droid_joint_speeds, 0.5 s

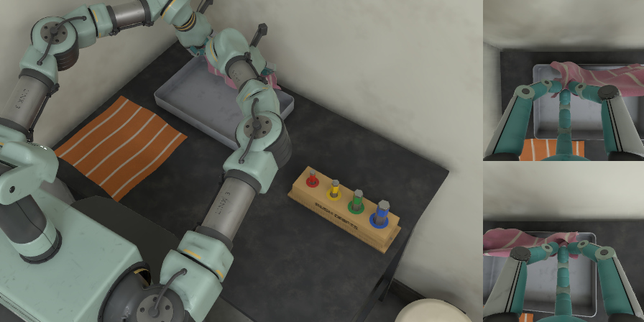R joints 98 0 -101 55 -128 75 -15, 733 32 142, 58 4 -82, -45 -82 -36, 9, tips 0 -17 145, 14 8 143, 3 -3 144. L joints 105 21 -115 55 -99 70 -50, 747 202 142, 43 -3 -90, 37 -90 21, 7, tips 0 18 144, 13 -4 144, -3 1 144. Torso joints 304. Base. Camera -114 -519 1153, 47 35 -81, 54 -84 -5

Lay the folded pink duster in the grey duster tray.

[-0.11, -0.02, -0.03, 0.03, 0.22, 0.21, -0.16, 1.00, 0.000, 0.000, 0.000, 0.000, 0.000, 0.000, 0.000, 0.000, 0.000, -0.10, -0.01, -0.09, 0.02, 0.12, 0.29, -0.17, 1.00, 0.000, 0.000, 0.000, 0.000, 0.000, 0.000, 0.000, 0.000, 0.000, 0.000, 0.000, 0.000, 0.000]
